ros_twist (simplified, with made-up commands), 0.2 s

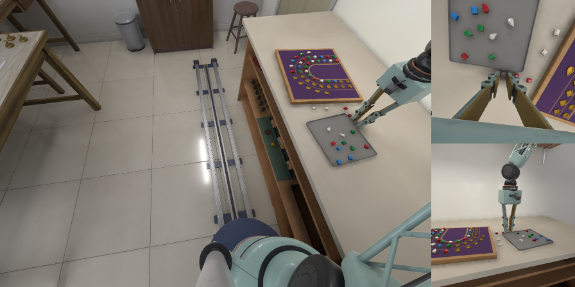R 730 -85 27, 0 0 -100, 70 72 0, 21. Base. Camera 36 242 625, 41 23 -88, 50 -87 0

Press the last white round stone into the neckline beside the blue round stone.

twist: {linear: {x: 0.000, y: 0.000, z: -0.003}, angular: {x: 0.00, y: 0.00, z: 0.00}}
gripper: {position: 0.000}
cmd_vel: {linear: {x: 0.000, y: 0.000}, angular: {z: 0.00}}
